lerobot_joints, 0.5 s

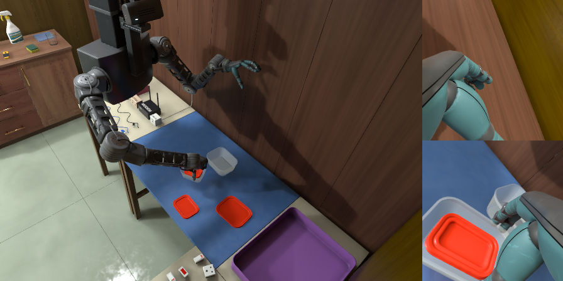R joints 74 29 -106 77 120 -43 -71, 516 -53 100, 2 0 -100, -15 99 0, 87, tips 15 -4 124, 24 99 125, 6 98 125, -10 42 56. L joints 18 25 0 130 16 -41 28, 590 241 557, 88 -28 -38, -43 -10 -90, 96, tips 15 12 123, 21 -106 124, 4 -106 125, -13 -107 122. Torso joints 449. Base. Camera 1040 -880 1312, -35 62 -70, 84 54 6
{"right_j1.pos": 74.5, "right_j2.pos": 29.5, "right_j3.pos": -106.3, "right_j4.pos": 77.3, "right_j5.pos": 119.8, "right_j6.pos": -42.9, "right_j7.pos": -71.2, "right_grip.pos": 91, "right_thumb_x.pos": 15.1, "right_thumb_y.pos": -3.6, "right_thumb_z.pos": 123.9, "right_index_x.pos": 24.1, "right_index_y.pos": 99.2, "right_index_z.pos": 125.1, "right_middle_x.pos": 6.3, "right_middle_y.pos": 98.2, "right_middle_z.pos": 125.4, "right_ring_x.pos": -9.9, "right_ring_y.pos": 42.3, "right_ring_z.pos": 56.1, "left_j1.pos": 17.8, "left_j2.pos": 25.1, "left_j3.pos": 0.1, "left_j4.pos": 130.2, "left_j5.pos": 15.8, "left_j6.pos": -40.9, "left_j7.pos": 28.1, "left_grip.pos": 100, "left_thumb_x.pos": 15.0, "left_thumb_y.pos": 12.0, "left_thumb_z.pos": 123.1, "left_index_x.pos": 21.1, "left_index_y.pos": -105.7, "left_index_z.pos": 124.2, "left_middle_x.pos": 4.0, "left_middle_y.pos": -106.2, "left_middle_z.pos": 125.3, "left_ring_x.pos": -12.6, "left_ring_y.pos": -106.9, "left_ring_z.pos": 121.5, "t1.pos": 448.6, "forward.pos": 0.0, "left.pos": 0.0, "turn_left.pos": 0.0}

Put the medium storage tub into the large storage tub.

{"right_j1.pos": 84.3, "right_j2.pos": 13.8, "right_j3.pos": -115.9, "right_j4.pos": 71.7, "right_j5.pos": 111.5, "right_j6.pos": -27.7, "right_j7.pos": -36.7, "right_grip.pos": 76, "right_thumb_x.pos": 14.9, "right_thumb_y.pos": 7.6, "right_thumb_z.pos": 125.3, "right_index_x.pos": 23.7, "right_index_y.pos": 93.0, "right_index_z.pos": 126.1, "right_middle_x.pos": 6.3, "right_middle_y.pos": 93.7, "right_middle_z.pos": 125.5, "right_ring_x.pos": -9.8, "right_ring_y.pos": 41.6, "right_ring_z.pos": 56.6, "left_j1.pos": 17.4, "left_j2.pos": 25.0, "left_j3.pos": 0.1, "left_j4.pos": 130.2, "left_j5.pos": 15.7, "left_j6.pos": -40.5, "left_j7.pos": 28.0, "left_grip.pos": 100, "left_thumb_x.pos": 15.0, "left_thumb_y.pos": 12.0, "left_thumb_z.pos": 123.1, "left_index_x.pos": 21.1, "left_index_y.pos": -105.6, "left_index_z.pos": 124.2, "left_middle_x.pos": 4.0, "left_middle_y.pos": -106.2, "left_middle_z.pos": 125.3, "left_ring_x.pos": -12.6, "left_ring_y.pos": -106.9, "left_ring_z.pos": 121.5, "t1.pos": 451.3, "forward.pos": 0.0, "left.pos": 0.0, "turn_left.pos": 0.0}
